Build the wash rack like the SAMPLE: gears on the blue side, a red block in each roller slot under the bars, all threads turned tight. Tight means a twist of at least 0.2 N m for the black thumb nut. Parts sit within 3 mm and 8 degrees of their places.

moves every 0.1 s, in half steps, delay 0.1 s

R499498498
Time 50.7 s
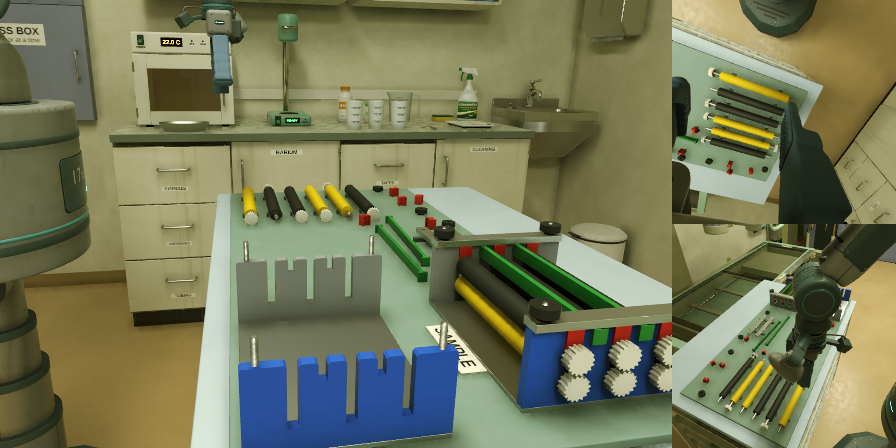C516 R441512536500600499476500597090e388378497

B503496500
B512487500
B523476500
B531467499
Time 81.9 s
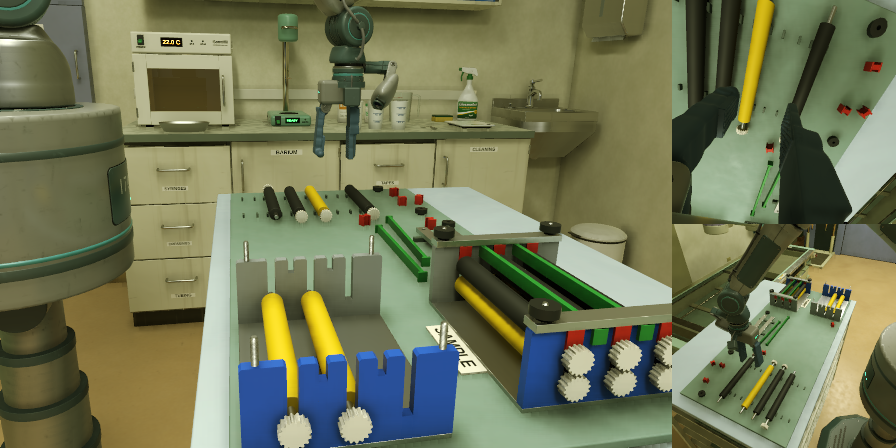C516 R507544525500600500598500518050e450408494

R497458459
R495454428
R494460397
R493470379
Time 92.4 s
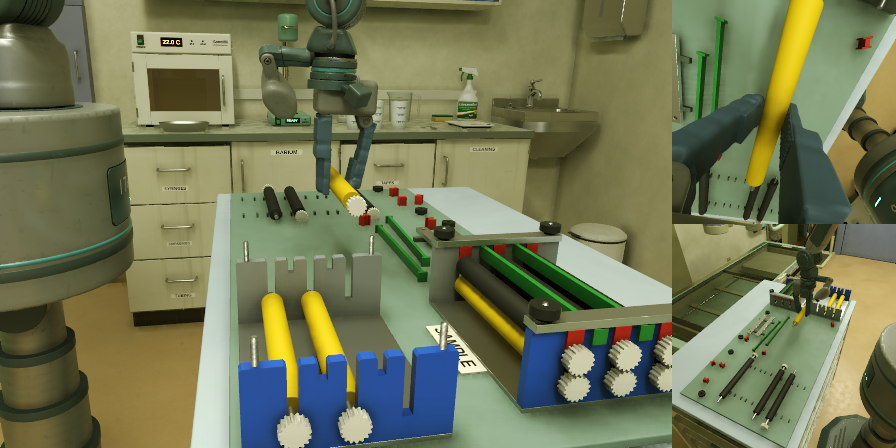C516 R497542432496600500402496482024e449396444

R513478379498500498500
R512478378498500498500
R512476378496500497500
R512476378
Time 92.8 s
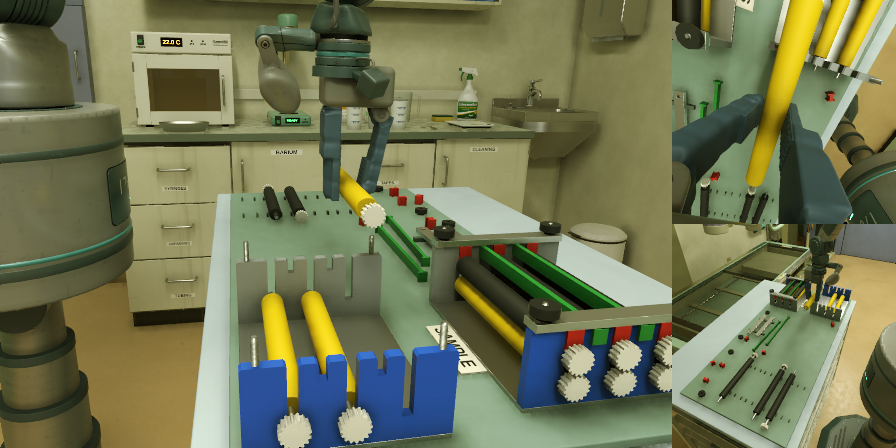C516 R500537406497600501402497482024e447397430

R513476378498500498500
R513480378499500496500
R510500382
R509526392
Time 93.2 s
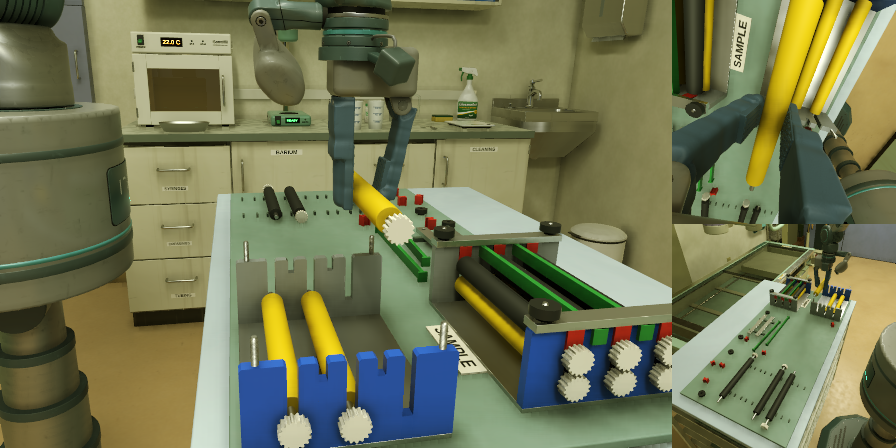C516 R503534380499600501402499482024e445401417

R508554424498500498500
R505568460
R503558486
R500536498
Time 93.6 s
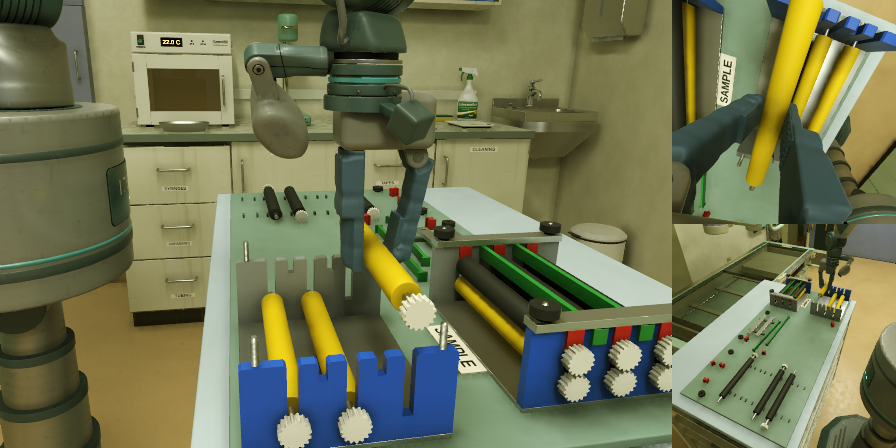C516 R504546366500600501402500482024e449412406

R498514502
hold
hold
hold
hold
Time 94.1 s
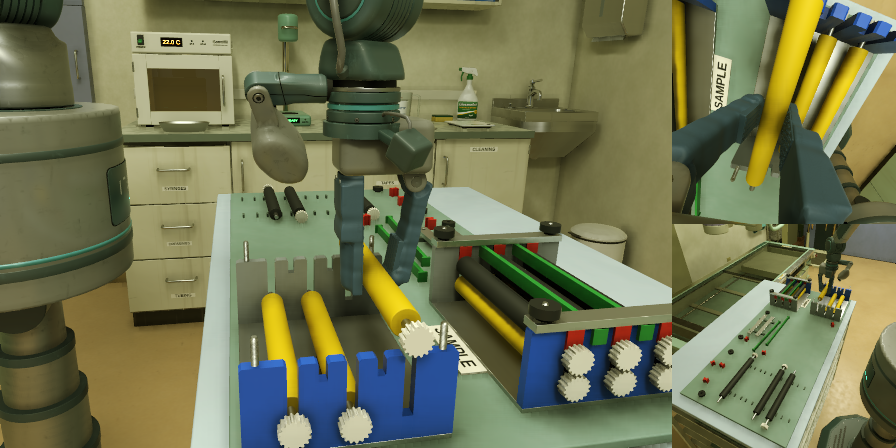C516 R504550366500600500402500482024e450416405

hold
R499496506
hold
R497494504
hold
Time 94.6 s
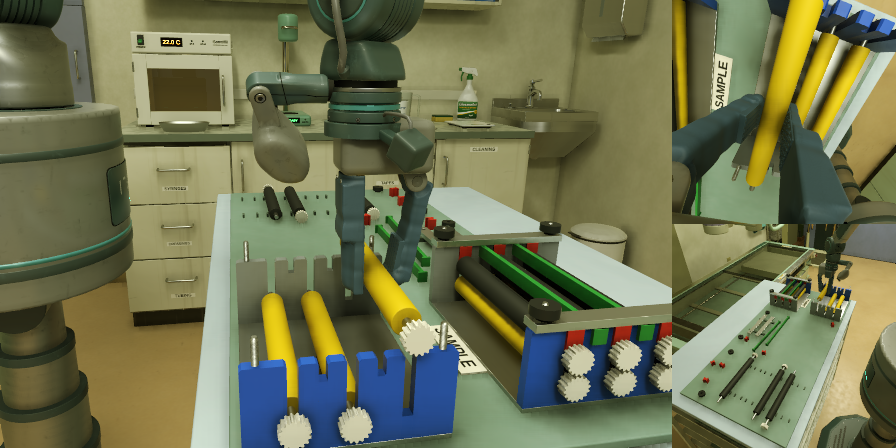C516 R505550366500600500402500482024e450416405

hold
R498500502
R500506502
R500516502
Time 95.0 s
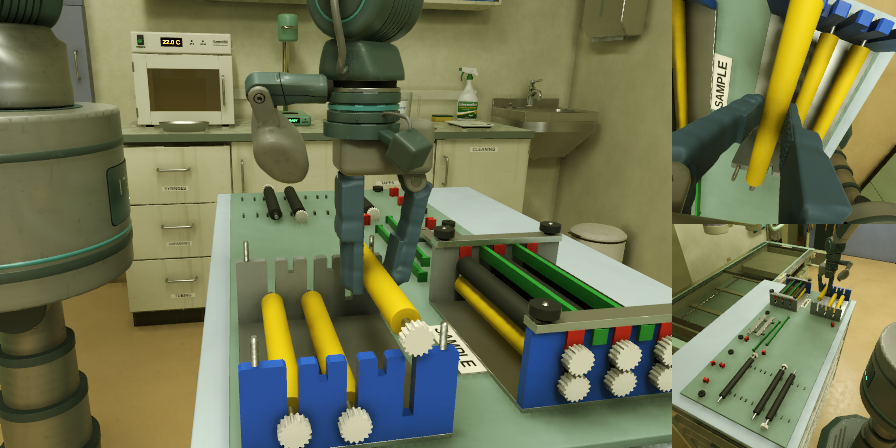C516 R504550366500600500402500482024e450416405

R498524502
R497532504
R498536502
R498536502
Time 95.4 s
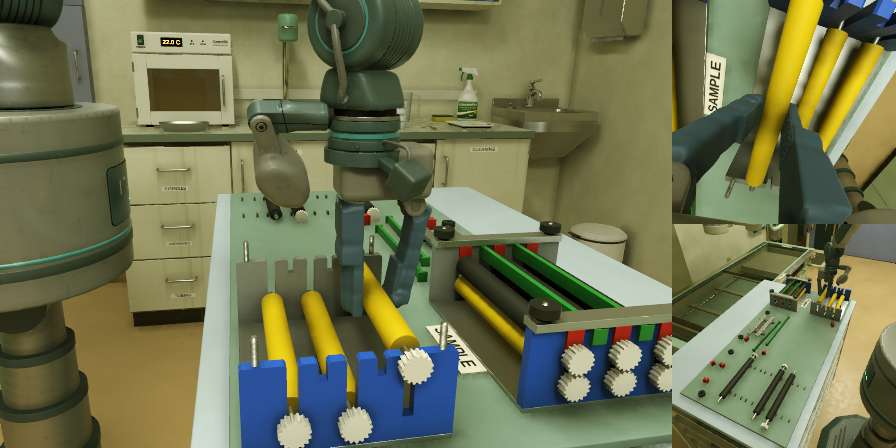C516 R505557366500600500402500482024e452419404

R498536502
R498532502
R498528502
R498518502
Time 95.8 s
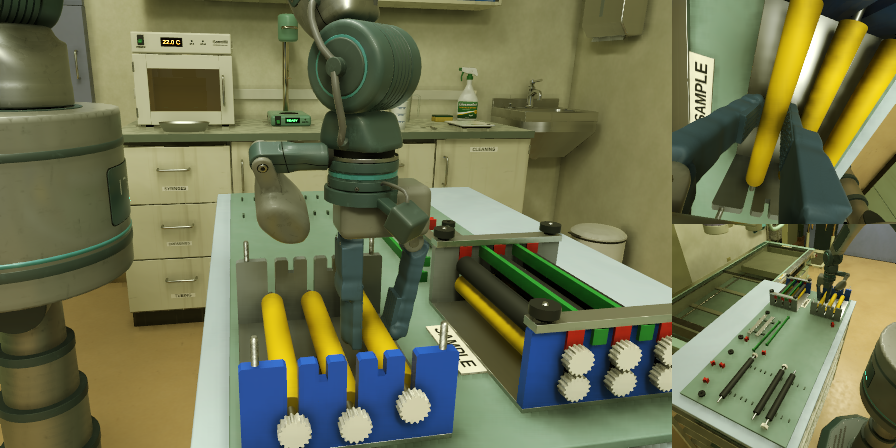C516 R505565366500600500402500482024e455425402

R498508502
R500500500
hold
hold
R498498502500500500510
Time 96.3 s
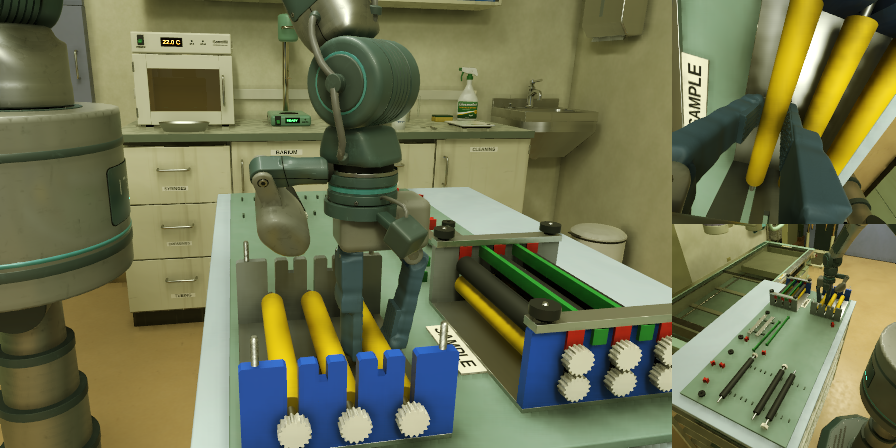C516 R505567366500600500402500482024e456428401

R498498502500500500507
hold
hold
hold
hold
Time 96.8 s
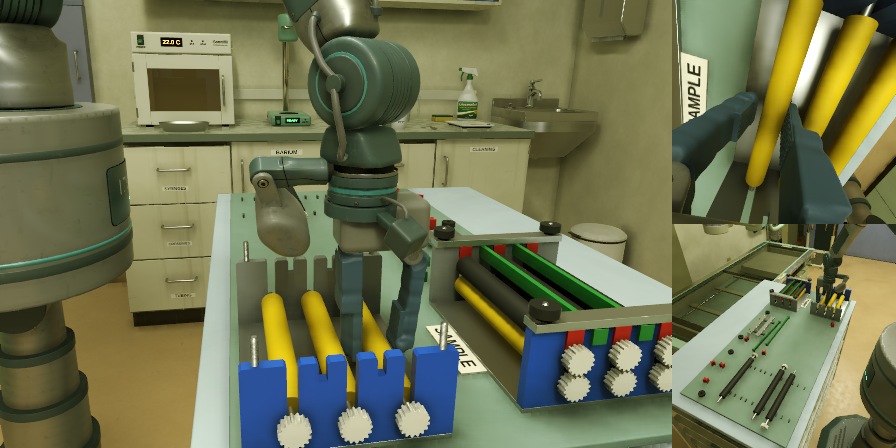C516 R505567366500600500402500482031e456428401

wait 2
R496494501
R496490501
R496480501
R496468501
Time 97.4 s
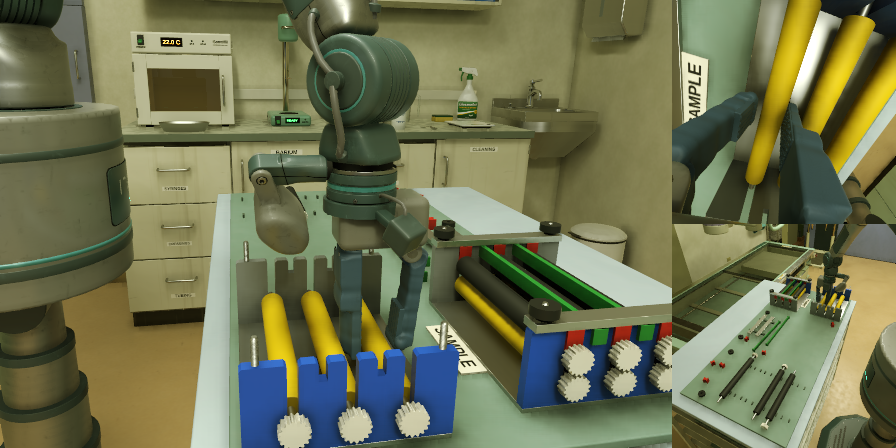C516 R504566366500600500402500482031e456427401

R498440502
R497416506
R497400526
R499404553
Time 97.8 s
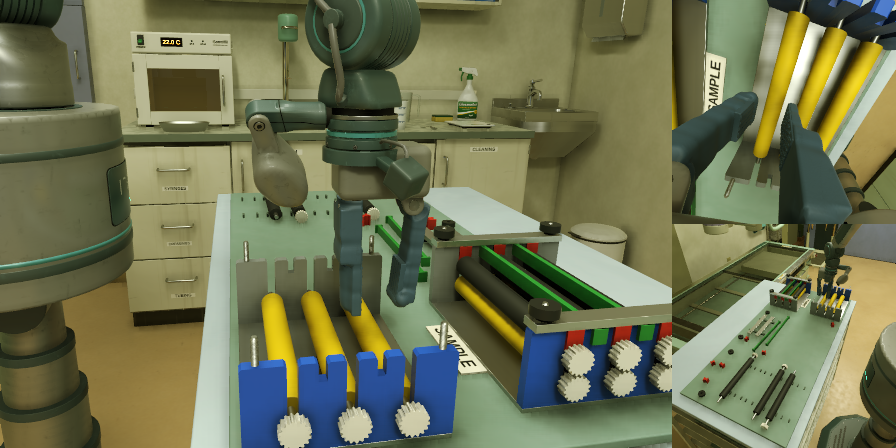C516 R504550368500600500402500483031e451415406

R500434587
R503470614502500502500
R503496627501500504500
R504506627
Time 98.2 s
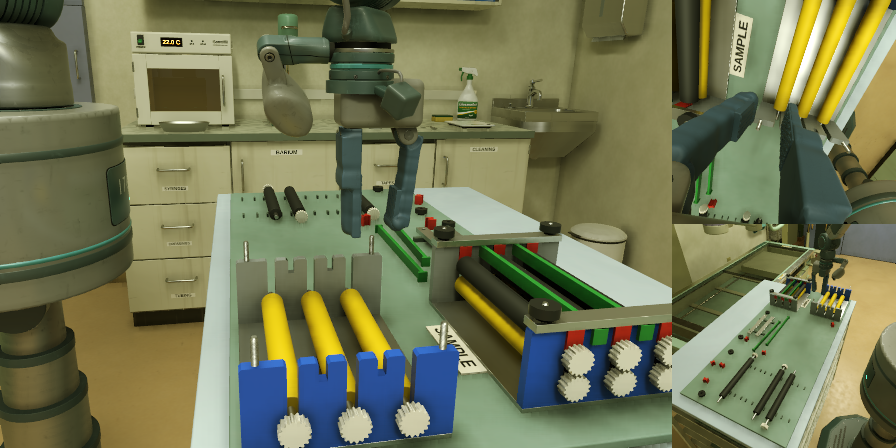C516 R505541387499600500402499482031e449406416

R502508626
R502508628502500502500
R502506628
R503508628
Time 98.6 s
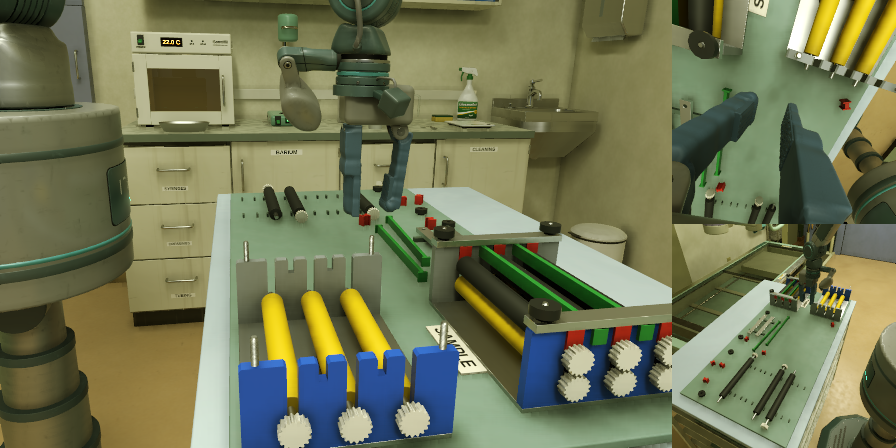C516 R506543414497600499402497483031e452403430

R501508628502500502500
R503508628
R502508628
R502508628502500502500
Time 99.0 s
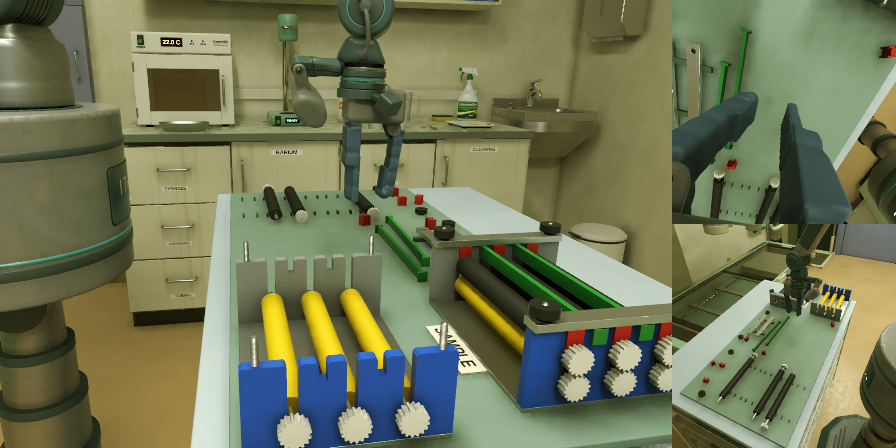C516 R507545441496600499402496483031e455402445

R502506628
R503506628
R503508628502500500500
R503508628502500502500
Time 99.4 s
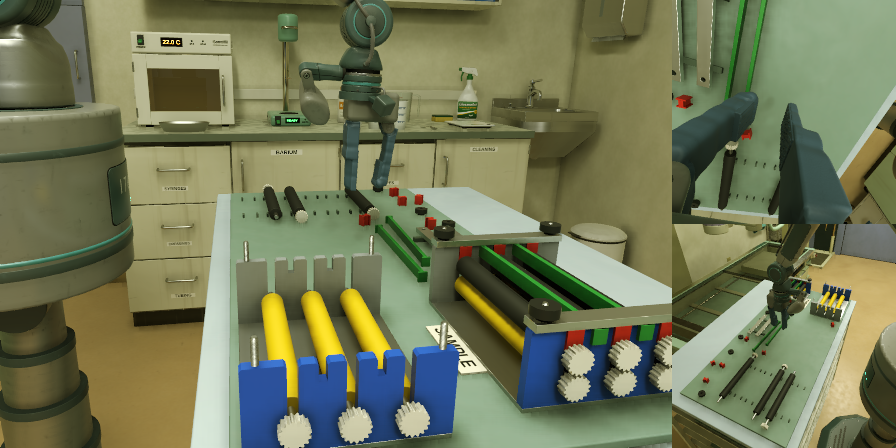C516 R508548471495600498402495483031e457404465

R503508628
R504506628
R504506628502498502500
R504508628
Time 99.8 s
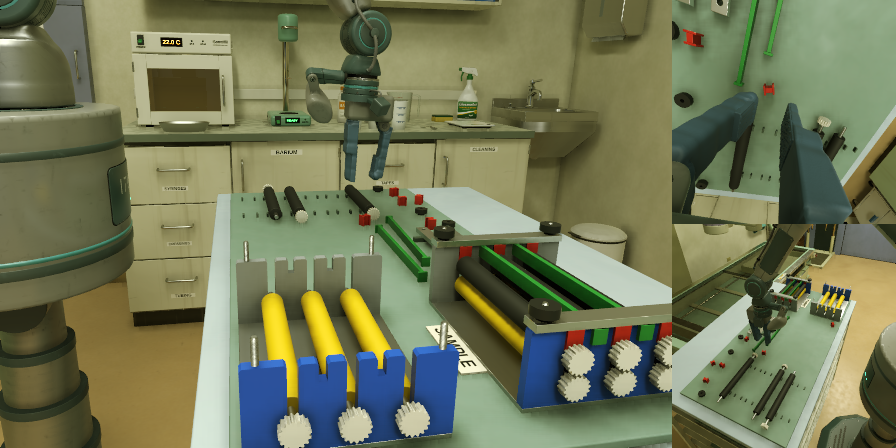C516 R509550495494600498402493483031e458408477

R504510626502500502500
R503512622
R504522605
R503534583502500500500
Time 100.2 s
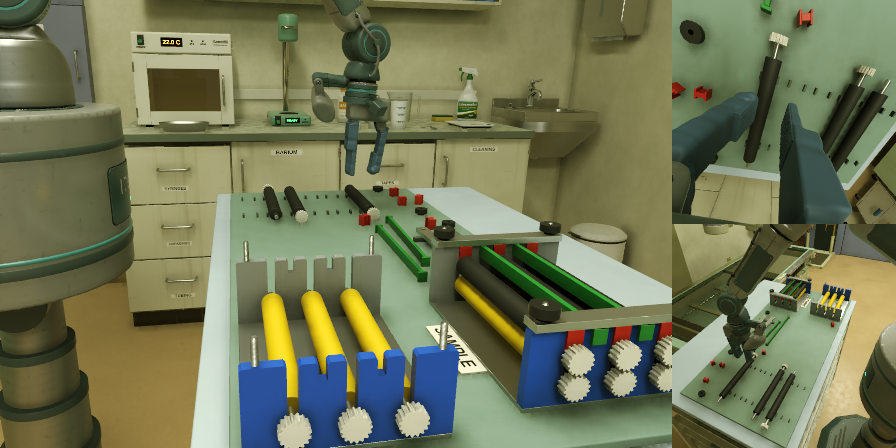C516 R510552522492600498402492482031e458416492

R501536549
R499528520
R500514502
hold
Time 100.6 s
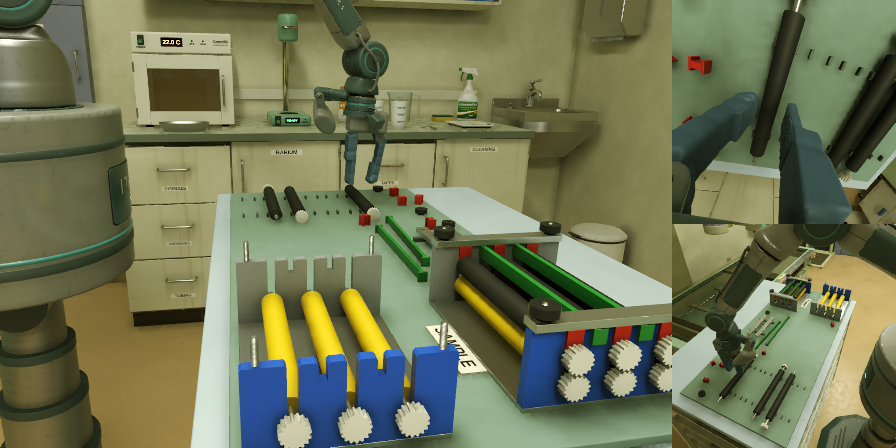C516 R511560531491600498402491482031e459425500

hold
hold
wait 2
R499496494
hold
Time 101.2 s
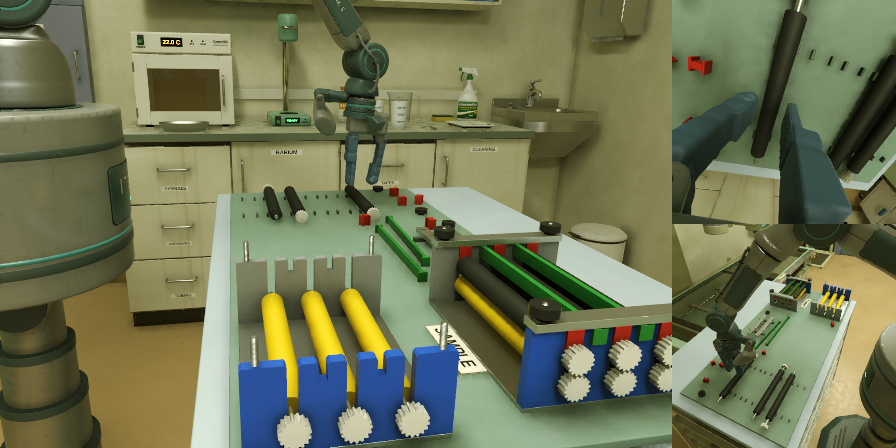C516 R511560531492600498402492482031e459425500

hold
R498498498
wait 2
R498502498
R496508497
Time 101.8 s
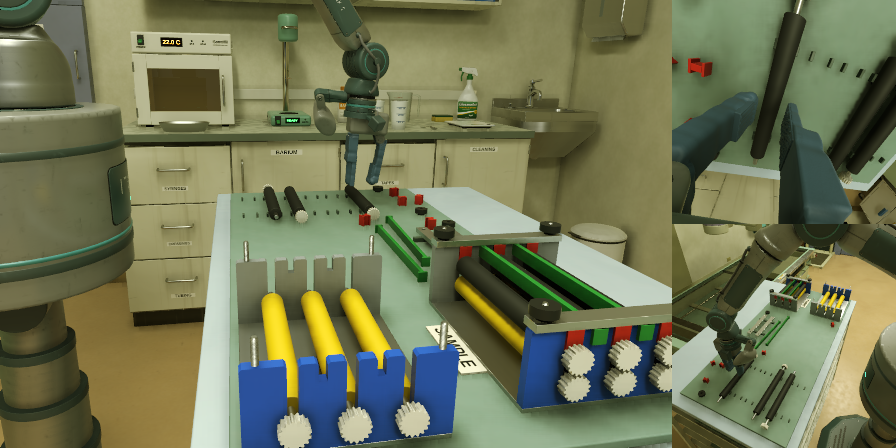C516 R511560531492600498402492482031e459425500

R496518497
R496530497
R498536498
R500536500
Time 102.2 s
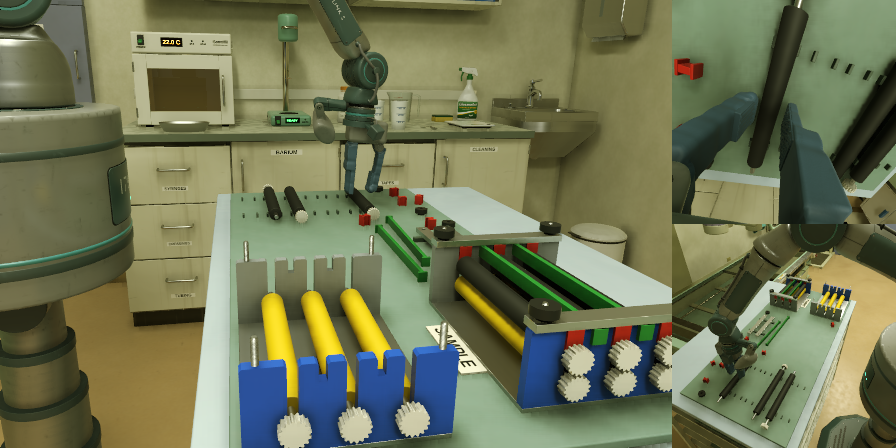C516 R511565530492600498402491482031e461428500

R498526498
R498516498
R500506498
R500502498
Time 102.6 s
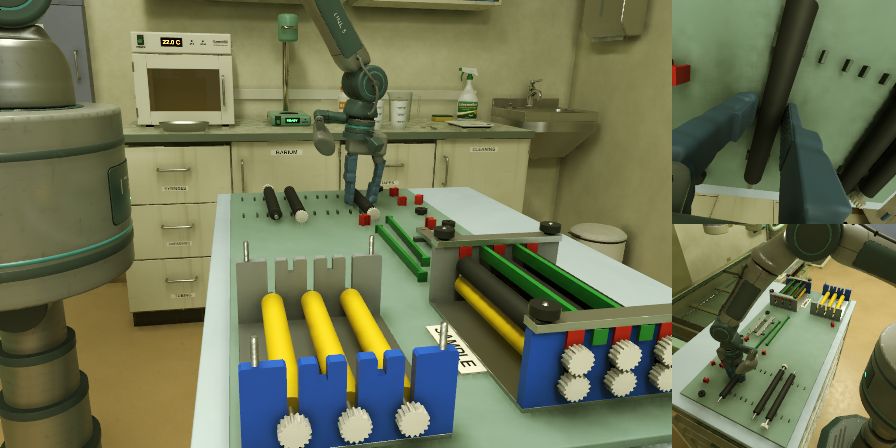C516 R511571531492600498402491482031e462433502

hold
R500498498500500500469
hold
hold
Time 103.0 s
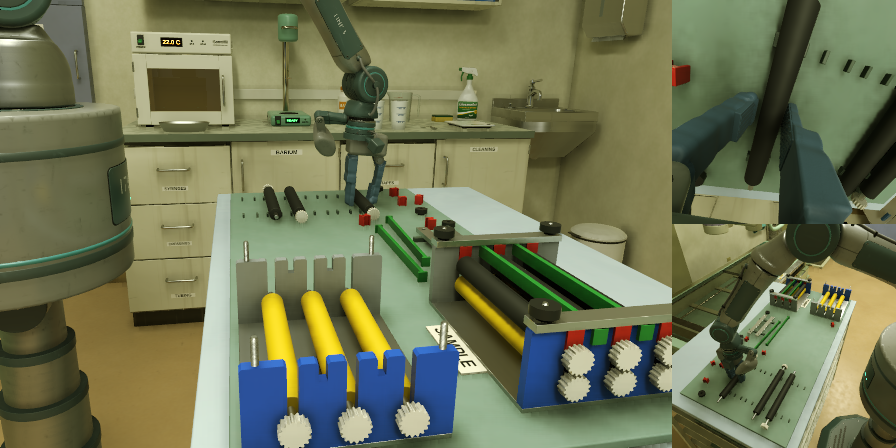C516 R511571531492600498402491482026e463433502

hold
hold
hold
R496486497
R497470496
